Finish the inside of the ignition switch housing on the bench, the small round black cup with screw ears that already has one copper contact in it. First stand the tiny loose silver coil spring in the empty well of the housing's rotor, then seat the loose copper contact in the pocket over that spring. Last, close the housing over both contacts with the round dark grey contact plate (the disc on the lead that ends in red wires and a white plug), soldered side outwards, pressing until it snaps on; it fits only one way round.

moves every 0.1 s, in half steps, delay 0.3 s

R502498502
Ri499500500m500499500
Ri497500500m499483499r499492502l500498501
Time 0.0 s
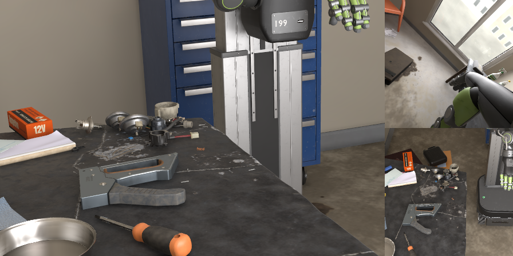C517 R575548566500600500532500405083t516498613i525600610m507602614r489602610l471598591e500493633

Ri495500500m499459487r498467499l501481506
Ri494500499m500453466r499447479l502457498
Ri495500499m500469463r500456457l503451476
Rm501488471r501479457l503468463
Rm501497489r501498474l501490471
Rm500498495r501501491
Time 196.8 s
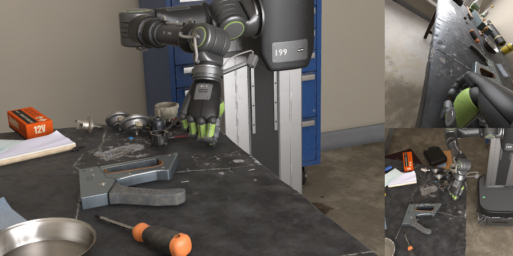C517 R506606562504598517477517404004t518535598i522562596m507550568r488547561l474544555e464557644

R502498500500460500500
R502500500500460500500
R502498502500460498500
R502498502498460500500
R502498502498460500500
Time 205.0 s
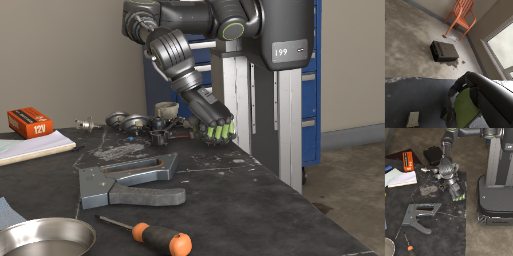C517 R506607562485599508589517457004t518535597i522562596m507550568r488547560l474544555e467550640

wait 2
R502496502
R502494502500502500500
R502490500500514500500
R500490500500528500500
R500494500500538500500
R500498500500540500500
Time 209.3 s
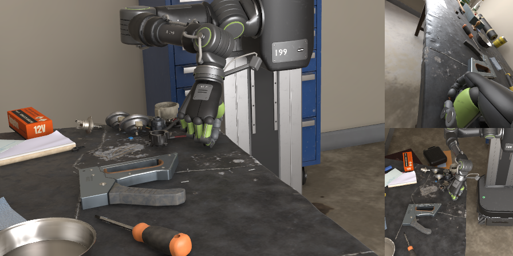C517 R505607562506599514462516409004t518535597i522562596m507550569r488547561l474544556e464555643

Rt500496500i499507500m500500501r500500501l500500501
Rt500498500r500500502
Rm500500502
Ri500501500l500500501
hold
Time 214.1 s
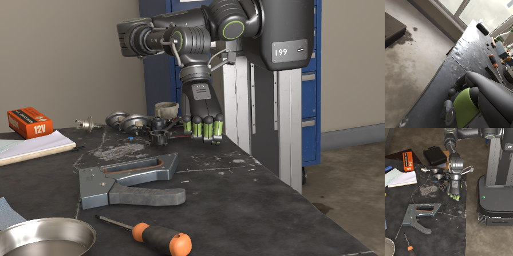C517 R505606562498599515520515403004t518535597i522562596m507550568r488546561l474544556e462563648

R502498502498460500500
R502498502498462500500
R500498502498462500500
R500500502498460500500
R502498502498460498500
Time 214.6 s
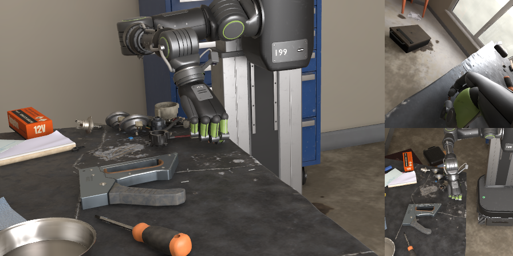C517 R505606562494599513552514416004t518535597i522562596m507550568r488546561l474544556e463562647

R502498502500460500500
R502496502500460500500
R502496502500464500500
R502498502498476500500
hold
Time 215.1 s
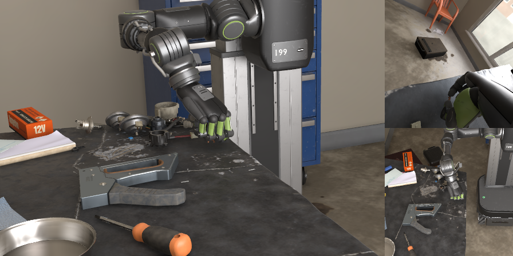C517 R505606562491599508577512438004t518535597i522562596m507550568r488546561l474544556e464557644

R500500502500498500500
hold
hold
hold
R496484503500502500500
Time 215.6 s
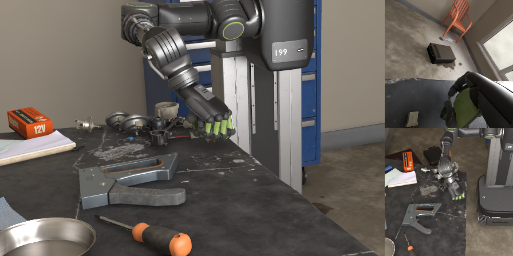C517 R505606562489599505589512456004t518535597i522562596m507550568r488546561l474544556e465553641

R490470503500504500500
R477458508500510502500
R463456512500514502500
R446460516500522502500
R430472519500526500500e487548532
R424486521500526500500e491548532
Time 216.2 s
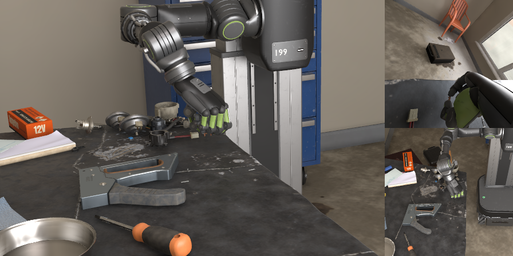C517 R503601563489599506587513453004t518535597i522562596m507550568r488546561l474544556e464554643

R428498521502522502500
R446502516502516502500
R461504512502512502500
R471504508500508502500
R475502508500506502500
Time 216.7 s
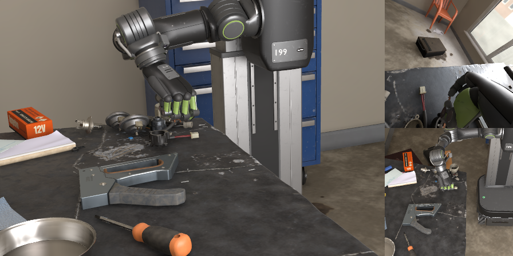C517 R487595567491599508577512437004t518535597i522562596m507550568r488546561l474544556e462566651

R484500504
R494500503
hold
hold
R502506500498502498500
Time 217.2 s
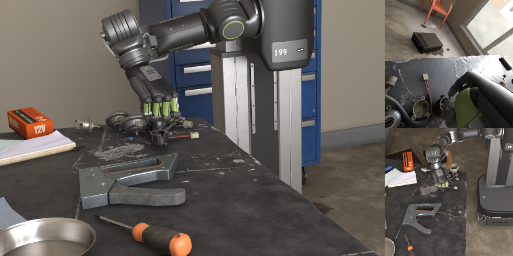C517 R479596569491599509572513432004t518535597i522562596m507550568r488546561l474544556e462569653

R502514500
R502516500
R502512500
R502508502
R500506502
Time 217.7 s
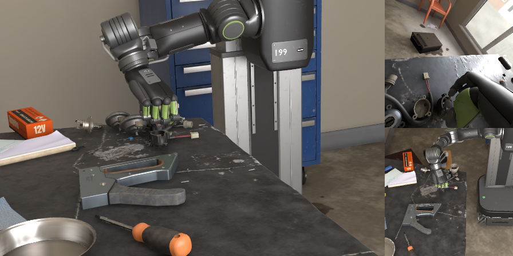C517 R479598569492599508571512431004t518535597i522562596m507550568r488546561l474544556e462570654

hold
hold
hold
R502500500
R502502502
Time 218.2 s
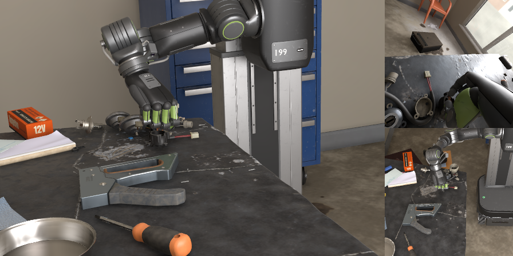C517 R479600569491599508571512431004t518535597i522562596m507550568r488546561l474544556e462571654

R502504502
R502504502
hold
hold
hold
Ri500499500m500500499
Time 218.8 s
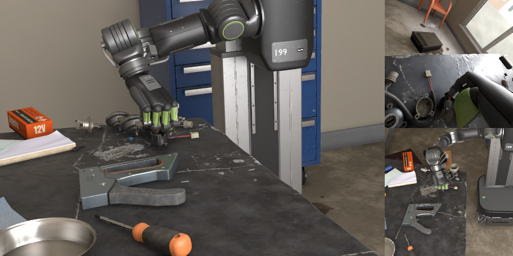C517 R479601569491599508571512431004t518535597i522562596m507550568r488546561l474544556e462571655

hold
hold
hold
Rm500500501r500500501l500500501
hold
hold
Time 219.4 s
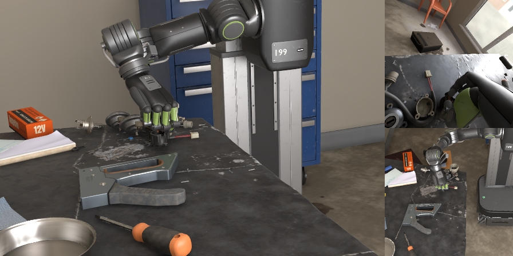C517 R479601569491599508571512431004t518536597i521562597m507550568r488546561l474544556e462571655

hold
R500498500
hold
hold
hold
hold
hold
R502498502
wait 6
Rt500501500
Rt499500500i500499500
Rt500499500i500501500
Rt500498500i499502501
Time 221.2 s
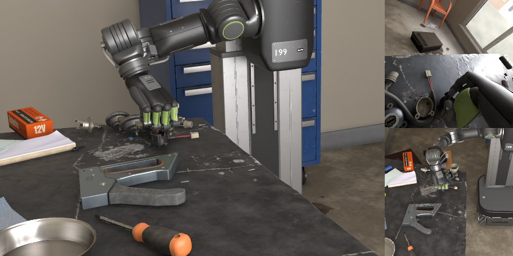C517 R479601569491599508571512431004t518535597i521562597m507550568r488546562l474544556e462571655

Rt500496500i499505501
Rt500498500i499505501m500500501r500500501l500500501
Rm500500502
Rr500500501
hold
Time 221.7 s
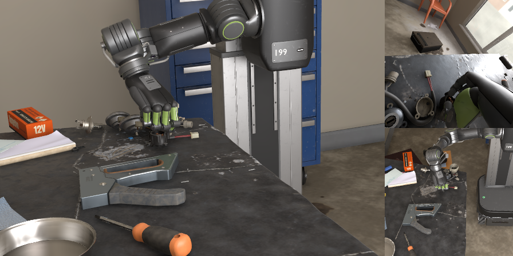C517 R479601569491599508571512431008t518533597i521565597m507550568r488546562l474544557e462571655

hold
hold
hold
hold
hold
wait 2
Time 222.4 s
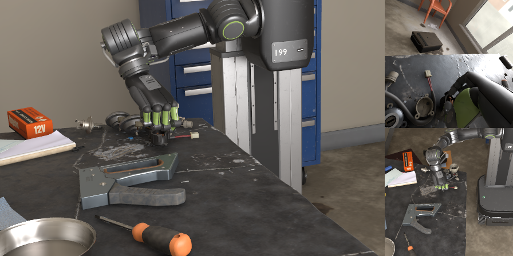C517 R479601569491599508571512431009t518533597i521568598m507550570r488546563l474544557e462571655

hold
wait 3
R502496500
R502490500
R502482502
R502476502
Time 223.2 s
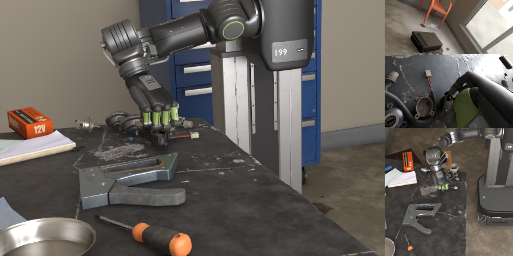C517 R479601569491599508571512431009t518533597i521568598m507550570r488546563l474544557e462571655

R502468502r500500501
R500464500
R500470500l500500501
R502480500
hold
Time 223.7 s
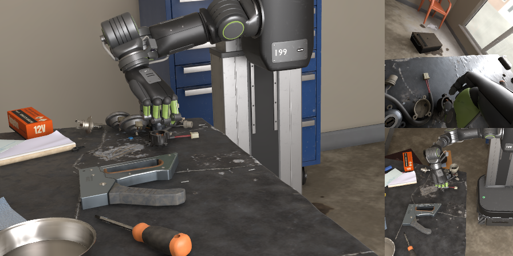C517 R479597569491599508571512431009t518533597i521568598m507550570r488546563l474544557e461570654

hold
R500498502
hold
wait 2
Rt503502501i500503501m499500501
Rt520512502i499516506m499500512r500499505l500500501
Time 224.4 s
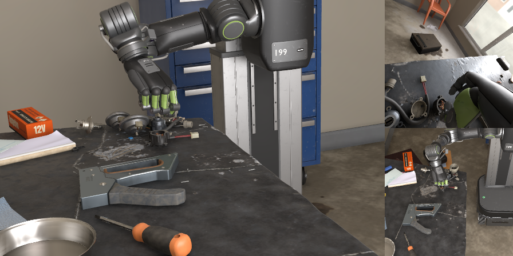C517 R479592569491599508571512431010t518533597i521568598m507550570r488546564l474544558e461569653

Rt536526497i500537505m498525536r499506525l500500511
Rt538539485i503554492m498567534r496540541l493519531
Rt521546473i506545485m499583510r494581521l486554527
Rt501539473i507525484m500563488r495574501l483563509
Ri506509491l489548490
Rt494509494i504502498m501507495r500512492l497519489
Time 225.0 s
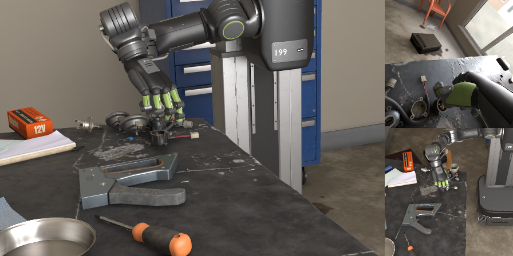C517 R479593569491599508571512431018t554554596i520605604m505573607r487553591l474545573e461569653

Rt495499504i503495504m500485509r501496503
Rt493491512i503489510m501439512r502461514l503482510
Rt486485515i502484512m501416482r505426496l510448506
Rt480483513i501482512m501434454r505428464l514437480
Rt484488507r502458452l511456463
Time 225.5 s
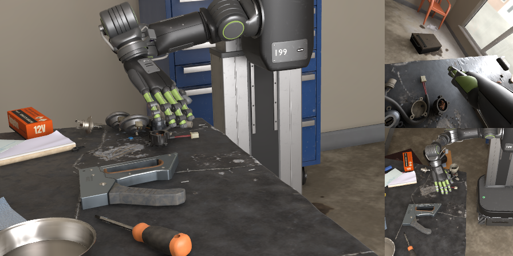C517 R479592569491599508571512431019t556590573i529626593m505625604r483622596l458608582e461569653

Rt491495501i500491504l507484470
Rt497496502m500500493
Rt498497502l501500496
R502498502500504500500l500500496
R503498506500510500500t499499500r500500499l500501497
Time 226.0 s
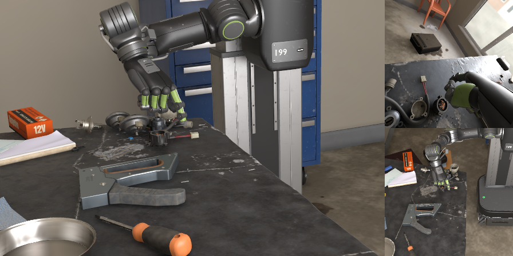C517 R479592569491599508571512431000t535573587i530605607m506547564r488544560l473542558e461569653

R503498510498518500500t500500499
R502498516498528500500t500500499
R505496518498534500500
R507496517500538500500
R509498517500540500500e505530521
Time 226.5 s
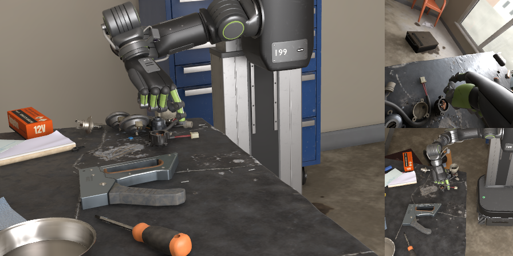C517 R479592570492599508565511425000t533571588i530604607m506547562r488543558l473543554e461570654

R509498517500542500500
R509496517498542498500
R508496515500540500500
R510496513500540500500
R512498510500540500500
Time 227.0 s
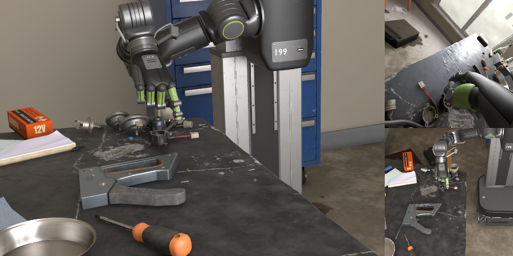C517 R480592575496599510536510407000t533571588i530604607m506547562r488543557l473543554e462578660

R512498510498540500500
R512498510498540500500
R513496508500542500500
R513496506500542500500e499500494
R515498504500540500500
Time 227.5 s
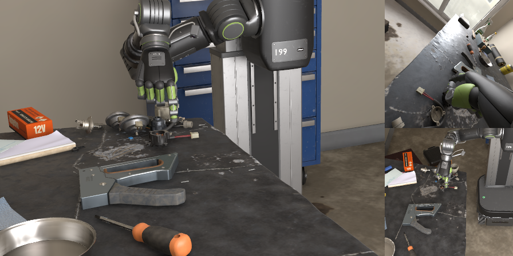C517 R482591577499600509502509400000t533571588i530604607m506547562r488543557l473543554e462580664

R513498504498540500500
R512500502500540500500
R512502500500540500500
R512504498500540500500
R510504499500542500500
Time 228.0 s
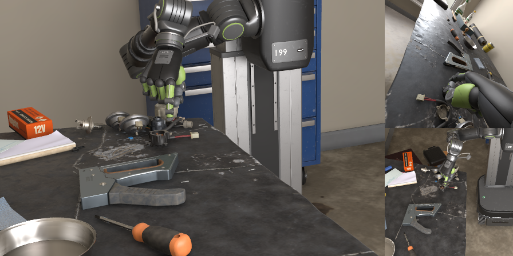C517 R485591579502600508470509405000t533571588i530604607m506547562r488543557l473543554e462579663

R510502497500542500500
R510502497500542500500
R509502495500540500500
R509502493500542500500
R509502491500542500500
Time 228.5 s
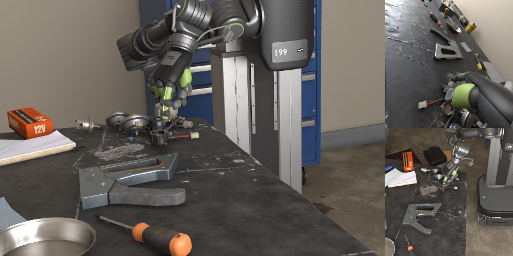C517 R488592578506600507436509424000t533571588i530604607m506547562r488543557l473543554e461573658

R507502491500540500500
R504502489500540500500
R504502489500542500500
R504504489500540500500
R506504489500532500500
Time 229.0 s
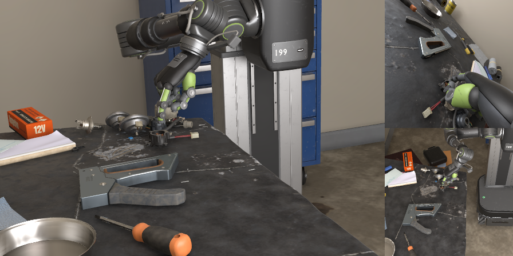C517 R489593576508600504413509451000t533571588i530604607m506547562r488543557l473543554e462564650

R506504489500526500500
R507504491500518500500
R505504493500514500500
R503502495500512500500
hold
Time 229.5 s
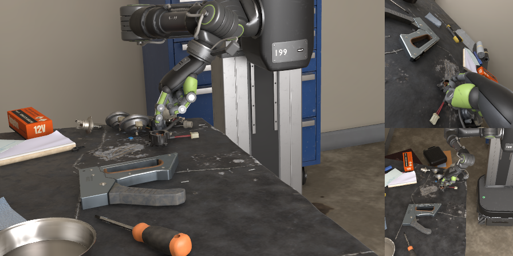C517 R490594573509600502403509478000t533571588i530604607m506547562r488543557l473543554e465553642

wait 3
Rt500501500
Rt500498502
hold
hold
Rt500498502
hold
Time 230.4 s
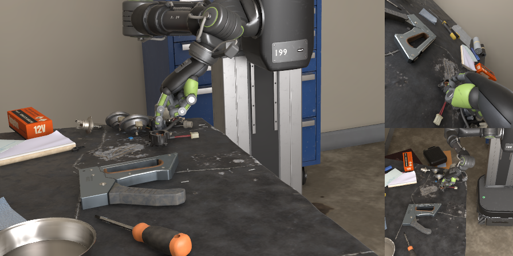C517 R491595572509600502402509485000t533571588i530604607m506547562r488543557l473543554e467550640

Rt500498502
Rt500498502
hold
Rt499498502
hold
Rt499498502
Rt499498502
R502500500
R500504500t499498502
R500506500t499498502
R500506500
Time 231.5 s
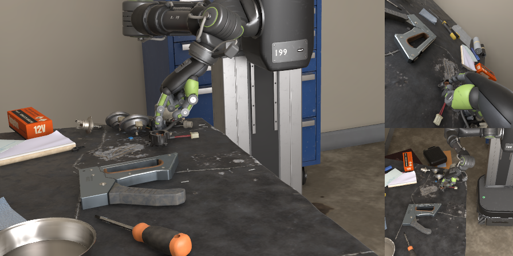C517 R491595572509600502402509485000t532565594i530604607m506547562r488543557l473543554e467550640

R500504500t499498502
R500504500t499498502
Rt499498502
R500502500t499498502
R500502500t499498502
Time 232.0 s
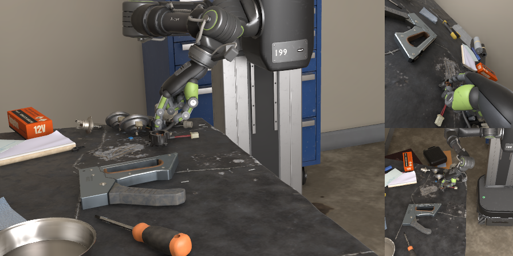C517 R491597572509600502402509485000t531562596i530604607m506547562r488543557l473543554e467551640

R500502502t499498502
R500502502t499498502
Rt499498502
Rt499498502
Rt499498502
